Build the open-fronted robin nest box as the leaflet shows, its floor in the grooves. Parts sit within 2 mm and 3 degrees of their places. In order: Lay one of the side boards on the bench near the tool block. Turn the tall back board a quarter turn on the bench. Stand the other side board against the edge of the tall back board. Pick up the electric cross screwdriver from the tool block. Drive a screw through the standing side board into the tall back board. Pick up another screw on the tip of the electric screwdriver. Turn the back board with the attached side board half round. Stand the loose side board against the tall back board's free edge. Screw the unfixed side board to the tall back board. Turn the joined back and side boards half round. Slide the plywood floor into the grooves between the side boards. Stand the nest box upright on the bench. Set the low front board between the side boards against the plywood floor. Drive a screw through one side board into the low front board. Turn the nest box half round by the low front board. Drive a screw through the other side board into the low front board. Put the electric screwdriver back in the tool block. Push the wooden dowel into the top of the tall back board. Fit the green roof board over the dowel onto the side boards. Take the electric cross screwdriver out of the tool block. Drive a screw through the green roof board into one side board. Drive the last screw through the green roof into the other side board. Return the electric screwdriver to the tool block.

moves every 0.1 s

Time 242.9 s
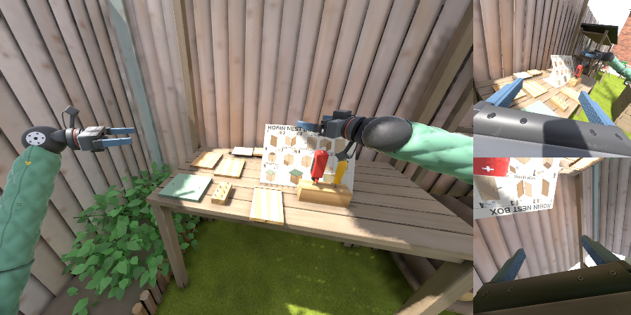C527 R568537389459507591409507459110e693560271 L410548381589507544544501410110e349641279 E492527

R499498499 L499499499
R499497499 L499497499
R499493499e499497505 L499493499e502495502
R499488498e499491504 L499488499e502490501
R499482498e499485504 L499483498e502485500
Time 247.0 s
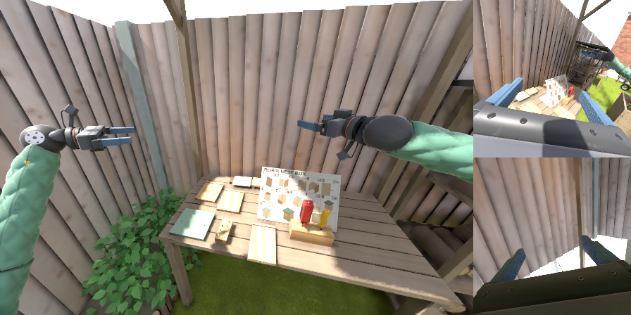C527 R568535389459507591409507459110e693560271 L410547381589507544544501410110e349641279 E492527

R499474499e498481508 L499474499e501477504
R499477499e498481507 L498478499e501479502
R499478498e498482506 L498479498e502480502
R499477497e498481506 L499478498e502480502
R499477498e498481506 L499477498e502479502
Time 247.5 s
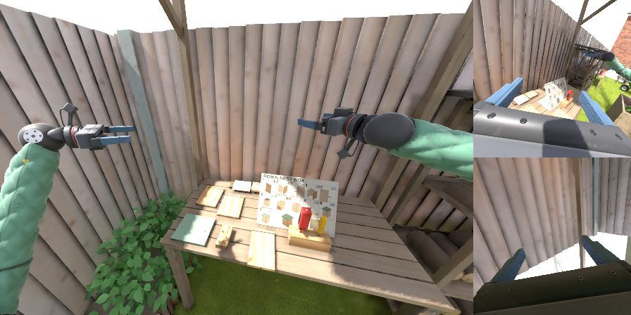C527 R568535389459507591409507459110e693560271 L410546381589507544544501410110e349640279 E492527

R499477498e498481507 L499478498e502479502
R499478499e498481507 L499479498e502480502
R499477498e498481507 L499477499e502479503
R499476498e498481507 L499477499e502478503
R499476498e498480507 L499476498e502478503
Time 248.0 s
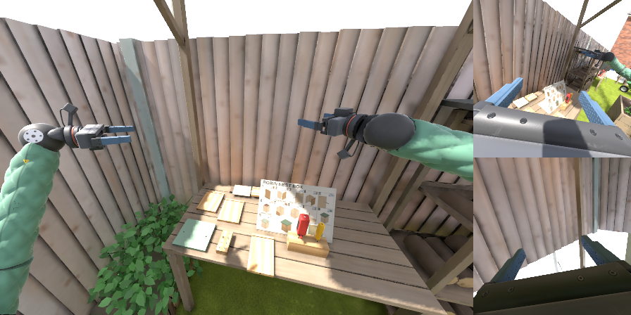C527 R568535389459507591409507459110e693560270 L410546381589507544544501410110e349640279 E492527

R499476498e498480508 L499477498e502479503
R499479498e498482507 L499479498e502481502
R498478499e498482508 L499479498e502480502
R499478499e498482508 L498478498e502479502
R499475498e498480507 L498476499e502478503
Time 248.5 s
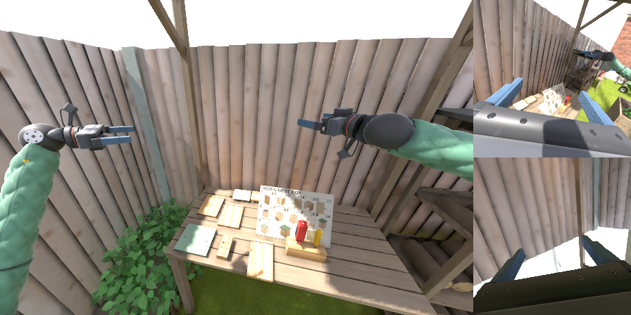C527 R568535389459507591409507459110e693560270 L410546381589507544544501410110e349640279 E492527

R499478498e498481506 L499478499e502479503
R499477498e498481507 L499479498e502480503
R499480498e498483507 L499481498e503482501
R499484498e499483506 L499485498e504484500
R498491498e498489506 L499490498e503490500
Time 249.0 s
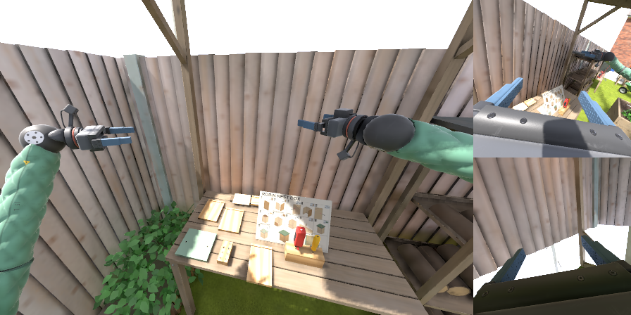C527 R568536389459507591409507459110e693560270 L410547381589507544544501410110e349641278 E492527

hold
hold
hold
hold
hold
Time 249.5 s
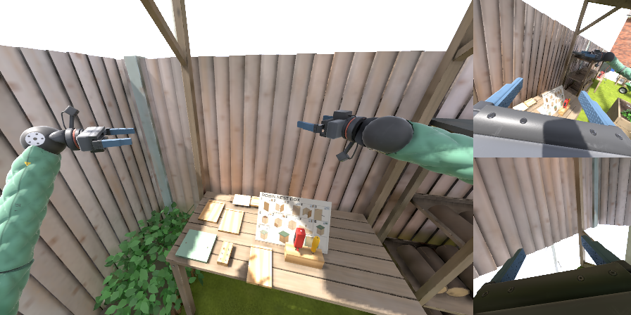C527 R568537389459507591409507459110e693560270 L410548381589507544544501410110e349641278 E492527

hold
L499497498
L500496499501500498500e503500504
L502495500502501497500e502500503
L504494501502502495500e502500504
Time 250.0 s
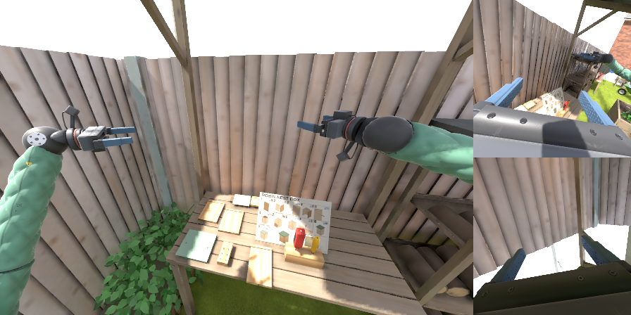C527 R568537389459507591409507459110e693560270 L411547381590504544544501410110e349641278 E492527

L505491502502502494500e502499504
L506489503503501493500e503500505
L506487504504501491500e503500504
L506486505504501489500e503500505
L506484507504501488500e503499505
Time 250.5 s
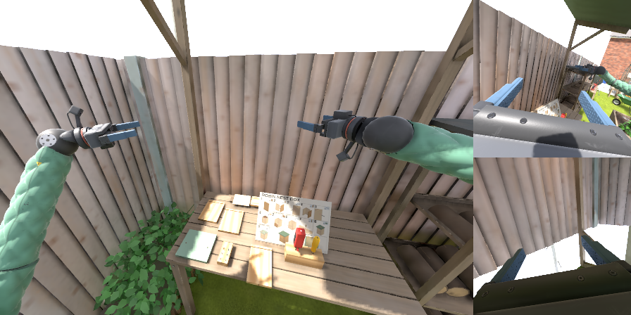C527 R568537389459507591409507459110e693560270 L415541384590487541541500409110e349641278 E492527

L506484508504501487500e504500506
L504484510503500485500e504500506
L503485513502499484500e504500505
L500485516502498483500e504499506
L498486518501497482500e504500506
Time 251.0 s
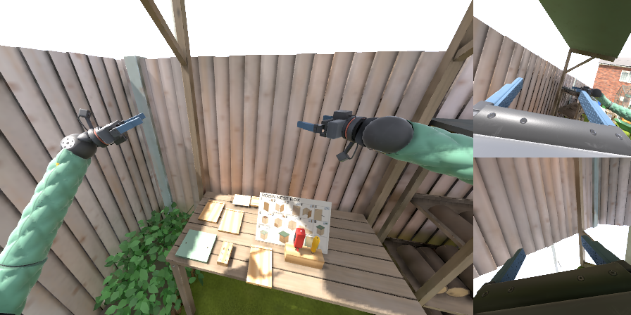C527 R568537389459507591409507459110e693560270 L417533392583461541541492409110e349640279 E492527

L495489521499495481500e504501506
L493492525497494481500e504500506
L490497530495492481500e505500507
L488503534493491481500e505500507
L486510536491490482500e505501507
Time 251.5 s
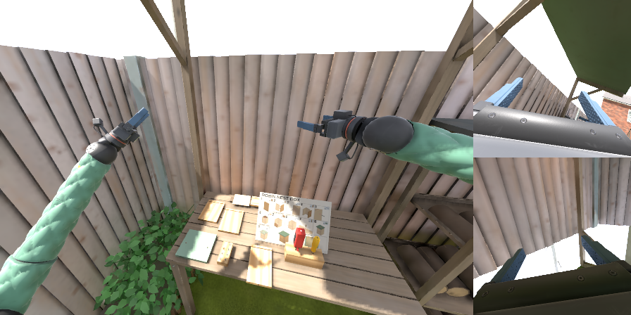C527 R568537388459507591409507459110e693560270 L413532408560441554546470417110e350640281 E492527

L485518540488488483500e505500507
L484527543485487483500e505500507
R499498498 L484535543482486485500
L485546542480486487500
L486556541477485489500e505500507
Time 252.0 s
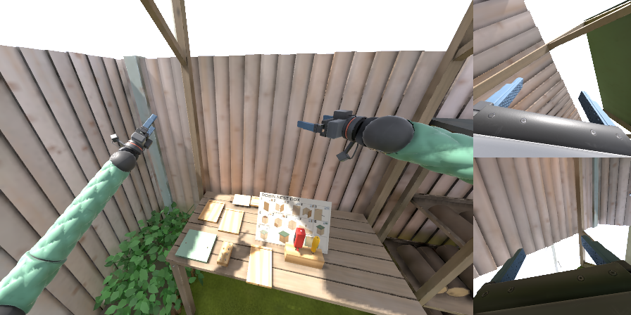C527 R568537388459507591409507459110e693560269 L405551431528450582551435443110e350639282 E492527

L489565538475486491500e506501507
L491573534473487494500e505499507
L493579528471488496500e503497507
L495585521468489497500e502496508
L497588514467490497500e502494509
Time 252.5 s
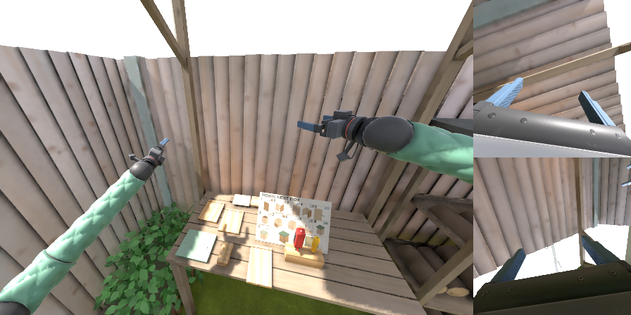C527 R568537388459507591409507459110e693560269 L402593447504497600551414495110e351639283 E492527

L499587507466492497500e501491511
L500586500464493495500e500488514
L500583494463493493500e500484517
L499574489464493491500e499480520
L496562485466492490500e498477520
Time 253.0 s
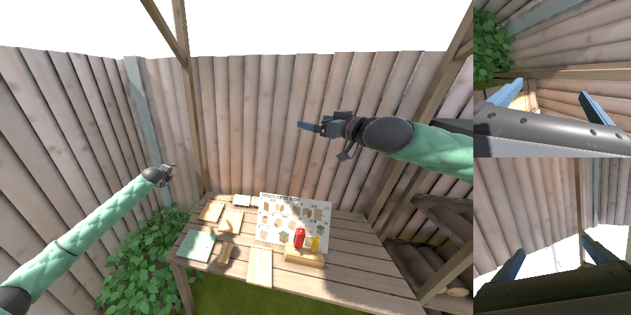C527 R568537388459507591409507459110e693560269 L402636446495556582538425554110e350633288 E492527

L493552481468490490500e498476521
L492541478470490491500e499475521
R499498498 L492533475471490491500e500476520
L491525474473490492500e501477519
L491518474475490494500e501478517
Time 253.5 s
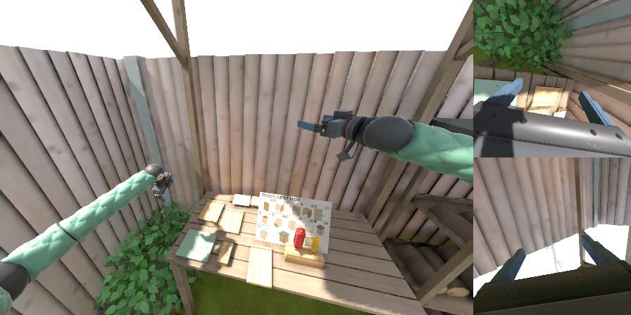C527 R568536388459507591409507459110e693560269 L398655434495591542514459590110e347620296 E492527

L490513473477490495500e501479516
L490509473478490495500e502480515
L489505474480491496500e502482514
L490501476482492497500e503484513
L491498478483493498500e504486512
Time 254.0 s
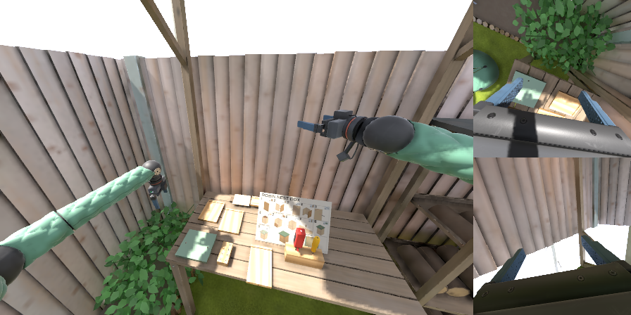C527 R568537388459507591409507459110e693560269 L394660421498600506496494600110e345610300 E492527

L492496480485494498500e504487512
L493496482487495498500e504489510
L493495485489495498500e504491509
L495495487491496499500e505492509
L495496490493497499500e505495508
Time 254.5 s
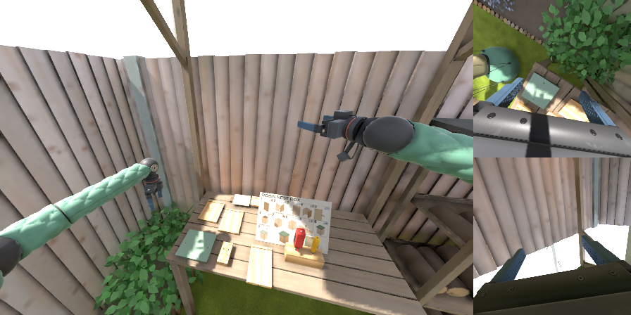C527 R568537388459507591409507459110e693560269 L391658413501599485488515598110e344604302 E492527

L496496493495498499500e505496508
L497497495
L499497497499500500500
hold
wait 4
L499498497
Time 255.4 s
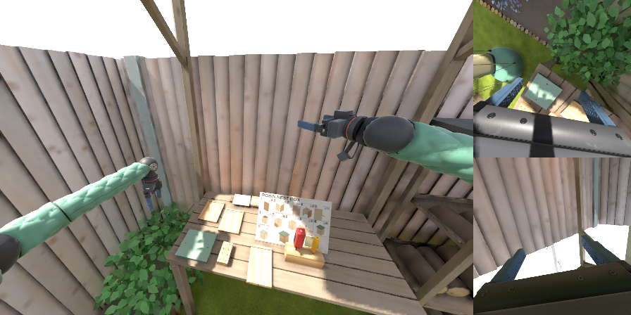C527 R568536388459507591409507459110e693560269 L390657412502598482487518597110e344602303 E492527

L498498497
hold
hold
hold
E502505
E509526
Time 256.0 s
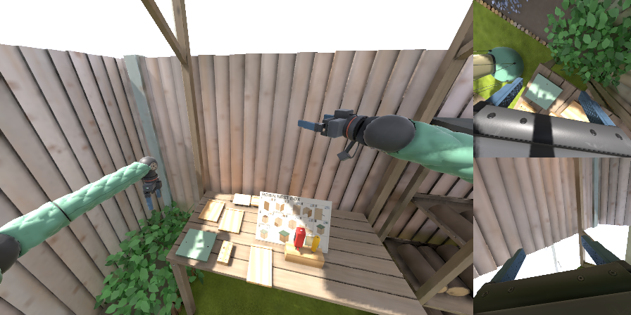C528 R569536388460507591409507459110e693560268 L390656412502598482487518597110e344602303 E492527

E518556
E526582
E529590
E525575
hold
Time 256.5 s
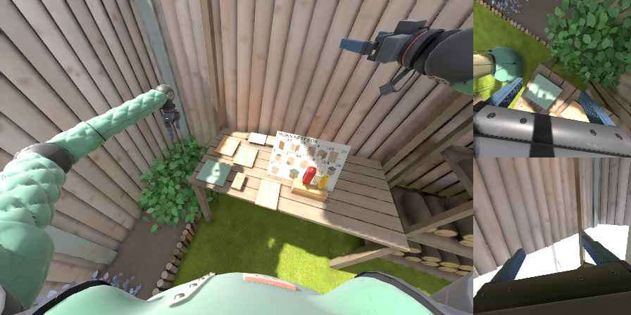C550 R588527381471507595405507471110e697551247 L414647427500598482499518598110e354593325 E499549

hold
hold
hold
hold
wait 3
B503501497
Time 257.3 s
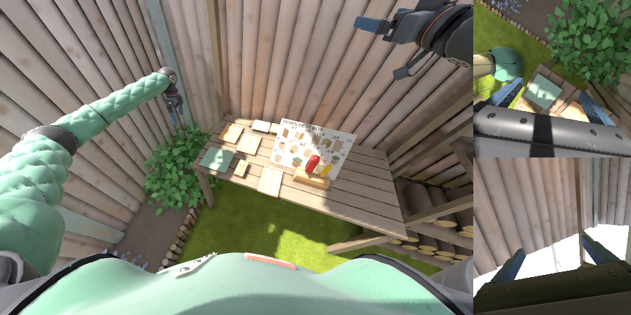C552 R591526381473507596404507472110e697550245 L417646429500598482501518598110e356592328 E500552

B508502492
B513502487
B517503484
B521504480
B526505476
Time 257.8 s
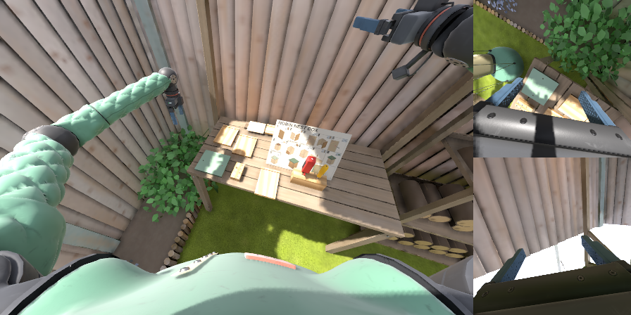C552 R591526381473507596404507472110e697550246 L417647430500598482501518598110e356592329 E500552

B529505472
B531505470
B533506467
B535506467
B535506466
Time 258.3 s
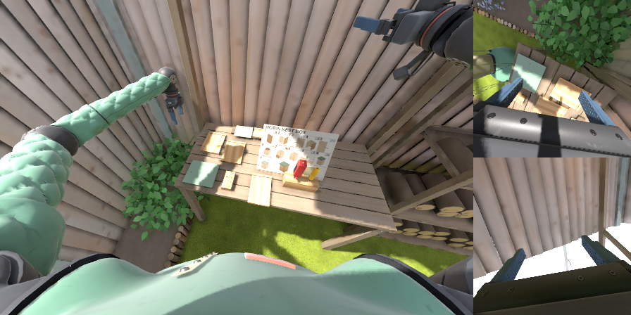C552 R591526381473507596404507472110e697550245 L418646430500598482501518598110e356592328 E500552

B535506467
B535506466
B533505468
B532505469
B529505473
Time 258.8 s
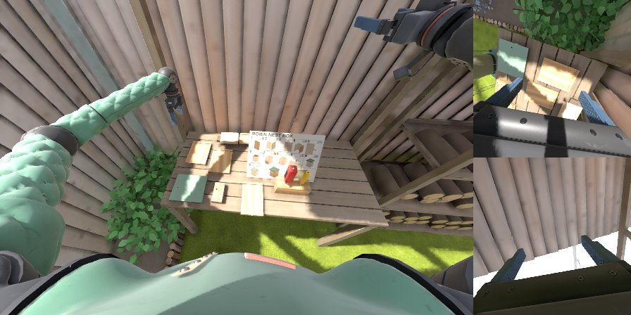C552 R591526380473507596404507472110e697550244 L418647429499598482501518598110e356592327 E500552

B525505475
B521504479
B517503483
B514503487
B509502491
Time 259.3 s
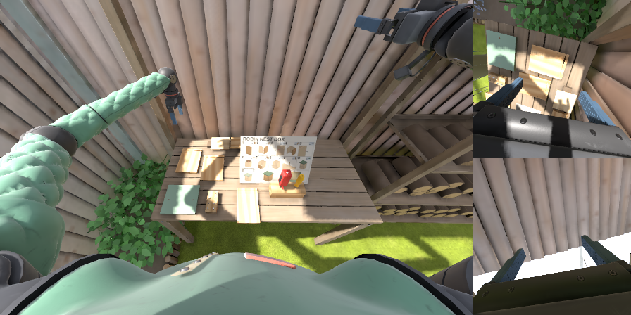C552 R591526380473507596404507472110e697549243 L418646429499598482501518598110e356592328 E500552

hold
hold
hold
hold
hold
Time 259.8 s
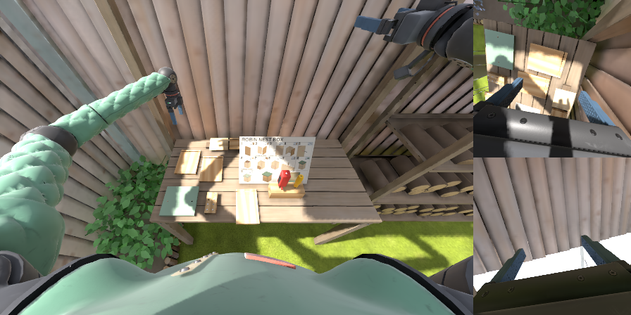C552 R591526380473507596404507472110e697550245 L417646429500598482501518598110e356592328 E500552

hold
hold
hold
hold
hold
